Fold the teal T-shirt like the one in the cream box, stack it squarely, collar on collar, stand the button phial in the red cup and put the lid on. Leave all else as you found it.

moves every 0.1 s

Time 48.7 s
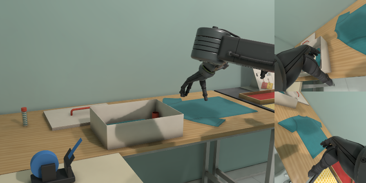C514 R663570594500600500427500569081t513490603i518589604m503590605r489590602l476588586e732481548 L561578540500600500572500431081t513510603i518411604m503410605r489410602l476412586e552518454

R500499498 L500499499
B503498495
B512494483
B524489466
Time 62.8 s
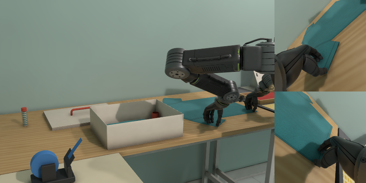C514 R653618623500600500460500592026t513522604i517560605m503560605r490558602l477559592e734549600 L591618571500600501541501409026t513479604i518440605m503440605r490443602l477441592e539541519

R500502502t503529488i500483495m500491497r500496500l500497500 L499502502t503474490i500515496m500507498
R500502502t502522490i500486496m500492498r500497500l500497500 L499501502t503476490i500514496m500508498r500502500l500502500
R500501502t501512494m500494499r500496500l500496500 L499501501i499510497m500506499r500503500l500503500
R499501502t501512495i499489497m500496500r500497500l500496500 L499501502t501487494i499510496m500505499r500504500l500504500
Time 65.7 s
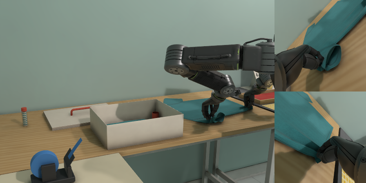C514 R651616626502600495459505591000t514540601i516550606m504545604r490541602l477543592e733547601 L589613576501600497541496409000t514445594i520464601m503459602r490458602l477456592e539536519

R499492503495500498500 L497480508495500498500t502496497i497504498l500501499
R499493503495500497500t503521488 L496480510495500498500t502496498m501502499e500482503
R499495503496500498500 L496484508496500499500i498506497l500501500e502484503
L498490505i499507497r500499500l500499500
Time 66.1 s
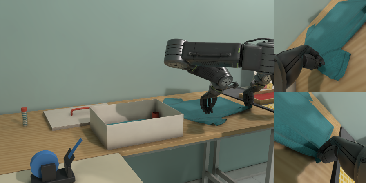C514 R651613628505599489460512591000t513540601i515550606m503545604r490541602l477543592e731545602 L588606579504600491540490409000t512444594i518463601m504459602r490459602l477458592e539531520

Rl500499500
Lt503496498i500507496m500503499
Lt503503503i502502498m500501500
Rt503519489i501481492m501494497 Lt502506506i503500499m500499500r500499500l500499500
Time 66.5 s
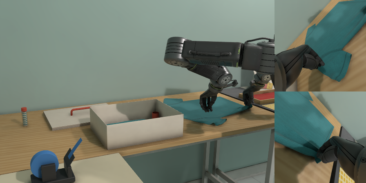C514 R651613628505599489460512591000t513540601i515550606m503545604r490541602l476542592e731545602 L587605579504599490540489409000t510444594i516464601m502459603r490458602l477457591e539530520

Rt502516492i502483493m501495498 L501500498501500500500t500515509i503493501m500494501r499493501l499494501
Rt501513494i500484494m501496498 L502501496t498527511i503481503m499486502r499483501l498486502
Rt500511495i497486495 L503502495502500501500t497539511i503473503m499479503r500475500l499479501
Rt500510495i497487495 L504502494503500501500t497541508i502477502m500481502r501482499
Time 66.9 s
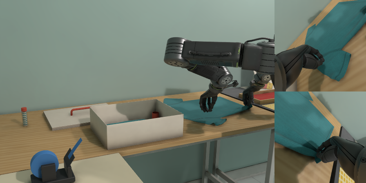C514 R651613628505599489460512591000t514541602i519549606m503544604r490541602l476542592e731545602 L588606579504600491540491409005t510464604i521447603m502446605r489442603l475443593e539530520

Rt500509496m501497499r500499500 L504503494503500501500t500526502i501485500m501486500r501490499
Ri497488495 L504504494503500501500i499494500l501494499
Rt500508497i497488496 L504505495503500501500t502503499i498497501l501496499
L504505495504500501500i497499501l501497499
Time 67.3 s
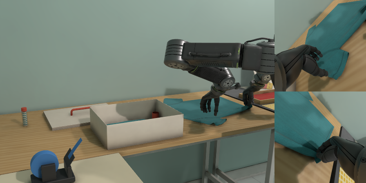C514 R651613628505599489460512591000t514540602i518549606m504545605r490540602l476542592e731545602 L589607577502600495540494409044t510489606i521432604m503432605r490432602l476431592e539532520

L503506496503500501500t501500499
Rl500499500 L503507497
L503509497501500501500t501500499
L503509497502500501500i499501501
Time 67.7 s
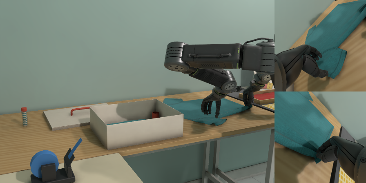C514 R651613628505599489460512591000t514540602i518549607m504545605r490540602l476542592e731545602 L590609576501600497540497409044t511489605i519432605m503432605r490432602l477430592e539535520

L502509498
R500499499 L502509498
L501510498501500500500
L501509498
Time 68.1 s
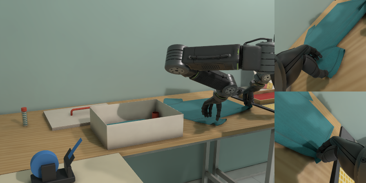C514 R651613628505599489460512591000t514540602i518549607m504545605r490540602l476541592e731545602 L591613576500600499540499409044t512489605i518433606m503432605r490432602l477430592e539537521

L501508498501500500500
L501507499
hold
hold
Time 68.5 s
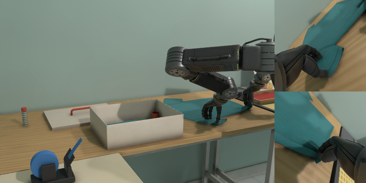C514 R651613628505599489460512591000t514540602i518549607m504545605r490540602l476541592e731545602 L591615576500600500540500409044t512489605i518433606m503432605r490432602l477430592e540539521

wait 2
L500500499
L500501499
L500502499
L500503499
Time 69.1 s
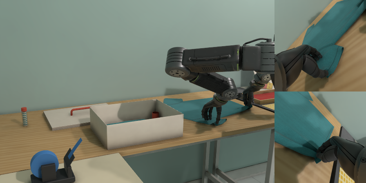C514 R651613628505599489460512591000t514540602i518549607m504545605r490540602l476541592e731545602 L591616576500600500540500409044t512489605i518433606m503432605r490432602l477430592e540540521

L500503499
L500503499
hold
L500502500
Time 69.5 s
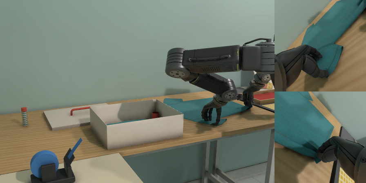C514 R651613628505599489460512591000t514540602i518549607m504545605r490540602l476541592e731545602 L591617576500600500540500409044t512489605i518433606m503432605r490432602l477430592e540540521

L500503500t501498500i500502500r500504500l500504500
L500503501t501492499i500505499m501502500r500506500l500506500
L500503501t501485498i500507499m501503500
L499503502t501484497i500508499m500504500r500503500l500503500
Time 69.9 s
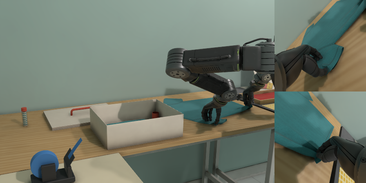C514 R651613628505599489460512591000t514540602i518549607m504545605r490540602l476541592e731545602 L591618576500600500540500409031t513480604i518438605m504434605r490437602l477436592e540541521

L499502502t501487497i500508499m500505500r500504500l500503500
L499502501t501491498i500507499m500505500r500505500l500504500
L499502501t500494499i500507499m500505500r500505500l500505500
Lr500504500l500504500
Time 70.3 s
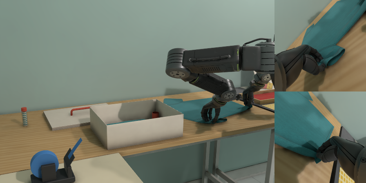C514 R651613628505599489460512591000t514540602i518549607m504545605r490540602l476541592e731545602 L590618578500600500540500409013t514469601i518445604m503441604r490443602l477441592e540541522

L499502501t500496499i500505499m500504500r500504500l500504500
L499502501t500497500l500503500
L499502501t500497500i499504500r500503500l500503500
L499502501t500497500i499504500m500502501l500503500
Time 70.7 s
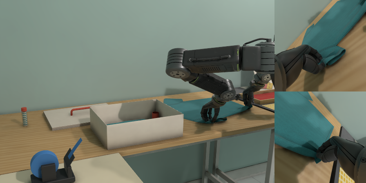C514 R651613628505599489460512591000t514540602i518549607m504545605r490540602l476541592e731545602 L590618578500600500540500409006t514466601i517449604m503445604r490447602l476445592e540541522

L499502501t500497499i500504500m500502500r500503500l500503500
L499502501t500496499i500504500m500503501r500503500l501503500
L499502501m500502500
L499502501t500495498i500503499m500502500r500502500l500502500
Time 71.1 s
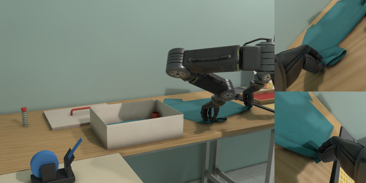C514 R651613628505599489460512591000t514540602i518549607m504545605r490540602l476541592e731545602 L590618579500600500540500409003t513466602i517452604m503448604r490450602l477448592e540541522

L499502502t500494498i500504499m500502500r500502500l500502500
L499502502l500502500
L499502502
L499502502t501493498m500501500r500501500l500501500
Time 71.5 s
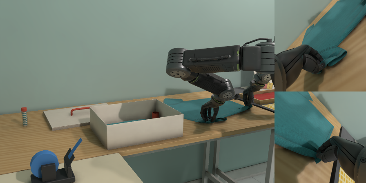C514 R651613628505599489460512591000t514540602i518549607m504545605r490540602l476541592e731545602 L589618580501600500540500409002t513466602i518453604m503450604r490452602l477450592e540541522

L498502502i500504499l500501500
L498502502r500501500
Lt501492497m500501500r500501500l500501500
L499502501r500501500
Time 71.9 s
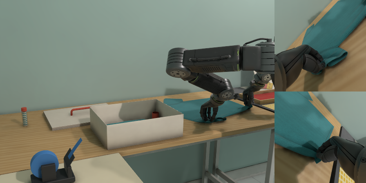C514 R651613628505599489460512591000t514540602i518549607m504545605r490540602l476541592e731545602 L589618581500600500540500409002t514466602i518453604m503451604r490453602l477452592e540540522

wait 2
Li499505499
Lr500501500
Lm500501500l500501500
Lt501491497
Li500505498m500501500
Lr500501500
Lt501490497m500501500l500501500
R500499500 L500499499
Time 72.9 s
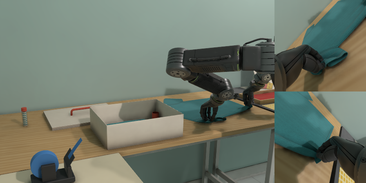C514 R651613628505599489460512591000t514540602i518549607m504545605r490540602l476541592e731545602 L589618581500600500540500409001t513465603i517452604m503452604r490455602l477453592e541540522

R500498501499500499500 L499496500499500500500
R500497501498500499500 L499493501498500500500i500507498
R499496501498500499500 L499489501498500499500m500502500
R500496501498500499500 L500487501497500499500r500501500
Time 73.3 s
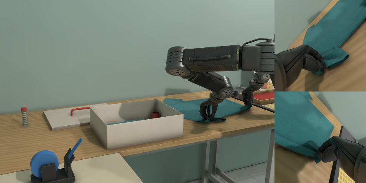C514 R651612628506599487460515590000t514540602i518549607m504545605r490540602l476541592e731545602 L588615581501600498540498409000t513465603i518452605m503452604r490455602l477454592e540539522

R500495502498500499500 L499486502497500499500t501491496l500501500
R499495502497500499500 L499485503497501499500t501490496i499508497m500502499
R499496502497500499500 L498485504497501499500
R499496502497500499500 L497484505496500499500
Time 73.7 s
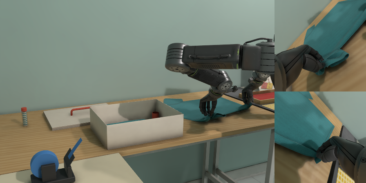C514 R650611629507598483460518590000t514540602i518549607m504545605r490540602l476541592e730544603 L588611583502600494540494408000t513465603i518452605m503452604r490456602l477455592e540536522

R499496502497500499500 L497484506496500498500
R499496503497500498500 L496483507495500498500e501484504
R498497503497500498500 L496483509495500498500
R499497503497500498500 L495483510495500498500
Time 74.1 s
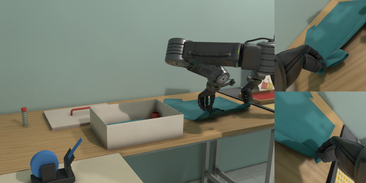C514 R650610630509597480461522589000t514540602i518549607m504545605r490540602l476541592e728543603 L587605585505599488540488409000t513465603i518452605m503452604r490456602l477455592e540531523

R499497503497500499500 L495484512495500498500
R499497503496500499500 L494485513495500498500
R498497503496500499500 L494486513495500498500
R498498502496500498500 L494488513495500498500
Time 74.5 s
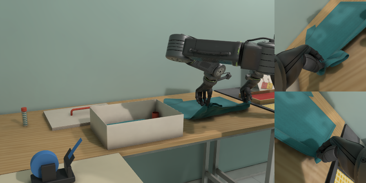C514 R649609631511596475461527588000t514540602i518549607m504545605r490540602l476541592e726542604 L584600590507598482539481410000t513465603i518452605m503452604r490456602l477455592e541527524

R499498503497500498500 L494490513494500498500
R499498503497500498500 L494491514494500498500
R499498503497500499500 L494492514495500497500
R498498502497500499500 L494493514495500497500
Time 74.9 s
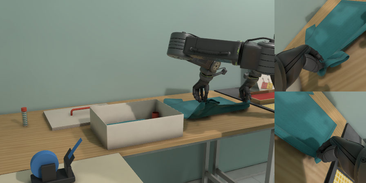C514 R649609633513595471462531587000t514540602i518549607m504545605r490540602l476541592e724542605 L582597595510596476539474412000t513465603i518452605m503452604r490456602l477455592e542525526

R499498502497500499500 L494493514495500498500
R499498502497500499500 L494494514495500498500
R499499502497500499500 L494495513496500498500e508498512
R499499502498500499500 L495497512496500498500e507498510
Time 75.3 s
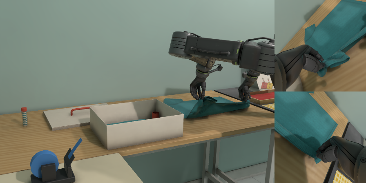C514 R649609633514594468462535586000t514540602i518549607m504545605r490540602l476541592e723542605 L580596599513594470538467413000t513465603i518452605m503452604r490456602l477455592e544525530

R499499502498500499500 L495497511497500498500
L496498510497500499500
R499499501499500499500 L496498509498500499500
hold
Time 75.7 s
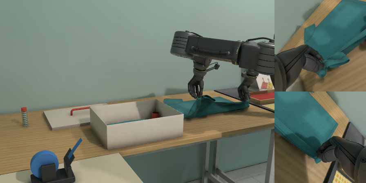C514 R648608634515593466462537585000t514540602i518549607m504545605r490540602l476541592e722542605 L579595603514593466537463415000t513465603i518452605m503452604r490456602l477455592e546524532

hold
L500499500500500500500
hold
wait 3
R500499500498500500500 L499500502499500500500
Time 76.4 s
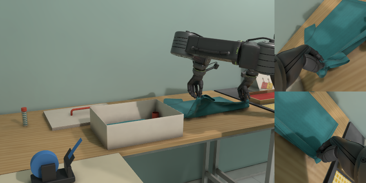C514 R648608634515593466463537585000t514540602i518549607m504545605r490540602l476541592e721542605 L579595604515593466537463415000t513465603i518452605m503452604r490456602l477455592e547524533

R500499502497500499500 L497500506
R499500503497500499500 L496501510
R498500504496500498500 L495501512499500499500
R498500504496500498500 L494502513498500499500
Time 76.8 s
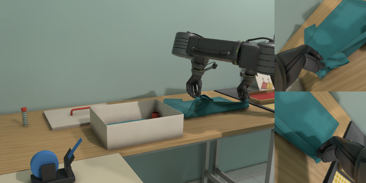C514 R648609635516591463463541583000t514540602i518549607m504545605r490540602l476541592e719542606 L577595607515592465537462415000t513465603i518452605m503452604r490456602l477455592e548525535

R498500505495500498500 L493503514
R498501505495500498500e485499503 L493504515498500500500
R498501505495500498500e485496503 L493505515498500499500
R498501506495500497500e483494503 L493506516
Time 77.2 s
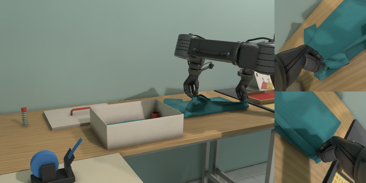C514 R647609637519588457464547581000t514540602i518549607m504545605r490540602l476541592e715542607 L575597612516591462536459417000t513465603i518452605m503452604r490456602l477455592e551528539

R497501506495500497500e481495503 L493507515499500499500
R497502506494500497500e480498502 L493508515499499500500
R497501506494500498500e480498502 L494509515499499500500
R498502506494500498500e481499501 L494510514499500500500
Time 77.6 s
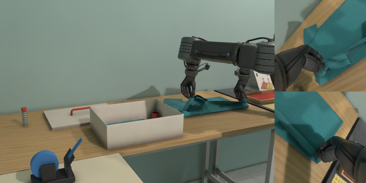C514 R646610639522584451466554577000t514540602i518549607m504545605r490540602l476541592e709540607 L572600618517590460537457418000t513465603i518452605m503452604r490456602l477455592e556531544

R498503505495500498500e481498501 L494511513499500500500
R497504504495500498500e479500501 L495512511
R498504504495500497500e480501499 L496513510499500500500
R498503504495500498500e480501499 L496512509
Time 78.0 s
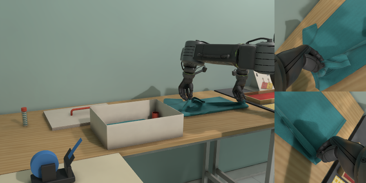C514 R645611641524580445468560573000t514540602i518549607m504545605r490540602l476541592e703540608 L570604622518589459536455418000t513465603i518452605m503452604r490456602l477455592e561535548

R498503503496500498500e479502500 L497512508
R499503503497500498500 L497511506500500500500
R499503502497500498500 L498509504
L499506502
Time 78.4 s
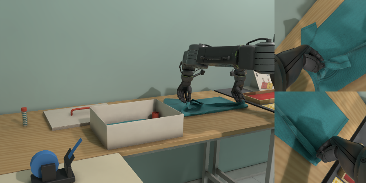C514 R645612643526577441469564570000t514540602i518549607m504545605r490540602l476541592e698540607 L569608625518589458536454419000t513465603i518452605m503452604r490456602l477455592e565538551

L499502500500500500500
hold
hold
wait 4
L501499498
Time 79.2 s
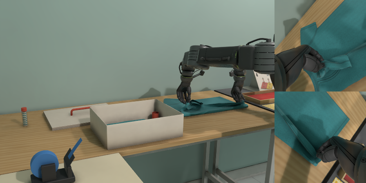C514 R645613643526576441469565570000t514540602i518549607m504545605r490540602l476541592e697541607 L569609625518589458536454419000t513465603i518452605m503452604r490456602l477455592e566539551

R502499498 L502499497 B501501500
R503499497 L503499496 B503501500
R503499496 L503500496 B504501500
R504500495e502496501 L504500495 B504502500
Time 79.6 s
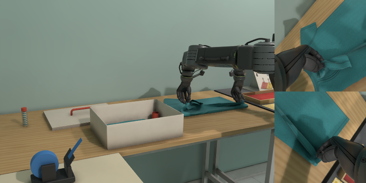C514 R645613643526576441469565570000t514540602i518549607m504545605r490540602l476541592e697540608 L569609626518589458536454419000t513465603i518452605m503452604r490456602l477455592e564539551

R506499494e505496501 L505499494 B505503500
R506498493 L506498492 B507503500
R507499492 L507499492 B508503499
R508500492 L508500492 B508504499
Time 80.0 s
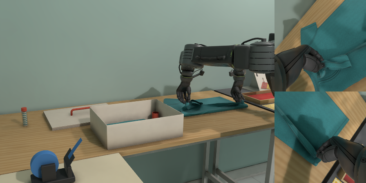C514 R644613643526576441470565570000t514540602i518549607m504545605r490540602l476541592e698539610 L569609626518589458536454419000t513465603i518452605m503452604r490456602l477455592e560538552

R510500491 L510499491 B509504500
R511499490 L510498489 B510505500
R511499489 L511499489 B511505500
R511499489 L511499488e495496497 B512505499
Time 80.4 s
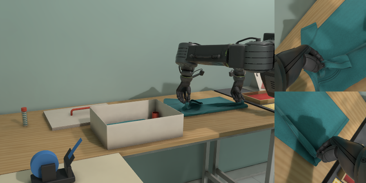C514 R644613643526577441469564570000t514540602i518549607m504545605r490540602l476541592e700538613 L568609626518589458536455418000t513465603i518452605m503452604r490456602l477455592e554537554

R512499488 L512499487e495495497 B512505499
R513499488 L514499487e496495498 B513506499
R514499487 L514499486e496494497 B513506500
R514499486 L513499486e496496497 B514506500
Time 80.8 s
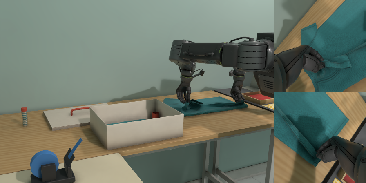C514 R644613644526576441470564570000t514540602i518549607m504545605r490540602l476541592e702537617 L569609626518589458536455418000t513465603i518452605m503452604r490456602l477455592e547534556

R514499486 L514500485 B514507500
R514499486 L515499486 B515507499
R514499485 L515499485 B515507499
R516499485 L515499485 B515507499
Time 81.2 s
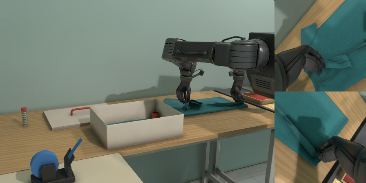C514 R644613644526577441470564570000t514540602i518549607m504545605r490540602l476541592e703536621 L568609626518589458536455418000t513465603i518452605m503452604r490456602l477455592e540533559

R516499485 L515499484 B515507500
R516499485 L516499484 B516507500
R515499485e515496496 L515500484 B516507499
R515500485e514496496 L515500485 B515507499
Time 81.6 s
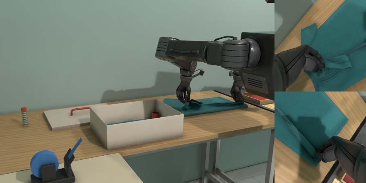C514 R644613644525577441470564570000t514540602i518549607m504545605r490540602l476541592e704535624 L568609627517589458535455418000t513465603i518452605m503452604r490456602l477455592e533532563

R515499485499499500500 L515500485500499499500 B515507500
R516499485 L515499484 B515506500
R515499486 L515499485 B515506499
R515500486 L515499486499500500500 B515507499
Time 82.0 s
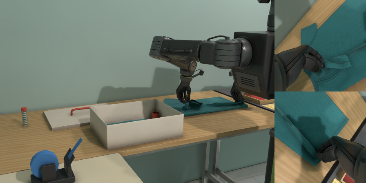C514 R645613644526576441469565570000t514540602i518549607m504545605r490540602l476541592e705534627 L569609627518589458536454418000t513465603i518452605m503452604r490456602l477455592e527532567

R514499486 L515499486e501495502 B514507499
R513499486 L513499486 B513506500
R513499486 L513499486 B513506500
R513499487 L513499487 B513506499
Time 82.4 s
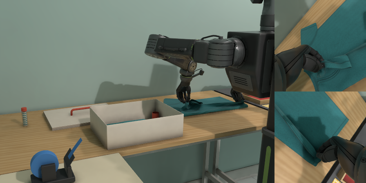C514 R644613644526576441469565570000t514540602i518549607m504545605r490540602l476541592e706534629 L569608627518589458536454419000t513465603i518452605m503452604r490456602l477455592e522530572

R512500488 L512500488 B512505499
R511499489 L511500488 B511505500
R511499489 L511499489 B511505500
R510499490 L510499489 B510504499
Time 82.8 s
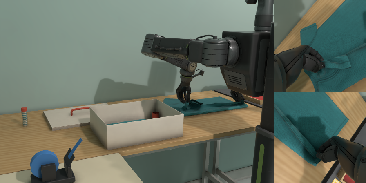C514 R645612644526576441469565570000t514540602i518549607m504545605r490540602l476541592e706534630 L569609627518589458536454419000t513465603i518452605m503452604r490456602l477455592e518530576

R509499491 L509499491 B509504499
R508500492 L509500491 B508504500
R507499492 L507499492 B507503500
R506499493 L506500493 B506502500
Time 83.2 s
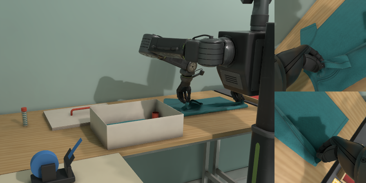C514 R645613644526576440470565570000t514540602i518549607m504545605r490540602l476541592e707534631 L569609627518589457535454419000t513465603i518452605m503452604r490456602l477455592e516530579

R505499494 L505499494 B505502500
R504499495 L504499495 B504502500
R503499496 L503499495 B503502500
R502499497
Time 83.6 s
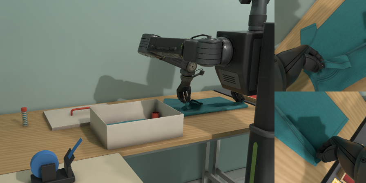C514 R645612644526576440470565570000t514540602i518549607m504545605r490540602l476541592e707534631 L569609627518589457535454419000t513465603i518452605m503452604r490456602l477455592e515530581

hold
R501500498
hold
L500500499
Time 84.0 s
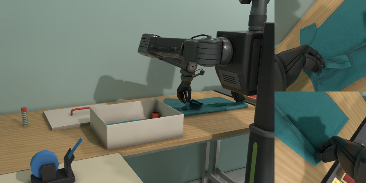C514 R645613644526576440470565570000t514540602i518549607m504545605r490540602l476541592e707534631 L569608626518589457535454419000t513465603i518452605m503452604r490456602l477455592e514530581

hold
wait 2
R500499499499500499500 L499500499498500499500
R499499499497500499500 L499500500496500498500
R499499500496500498500 L498500501493500497500
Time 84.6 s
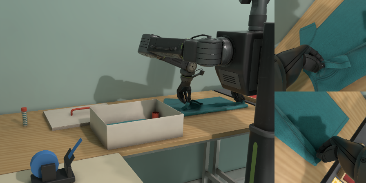C514 R645613644526575439470566569000t514540602i518549607m504545605r490540602l476541592e707534631 L569609626519588456535452420000t513465603i518452605m503452604r490456602l477455592e515531581

R498499500495500498500 L498500501491500496500
R498499500495500498500 L498500501490500495500
R498499499494500497500 L498501501489500495500
R498499499493499497500 L498501501489500495500e506502505
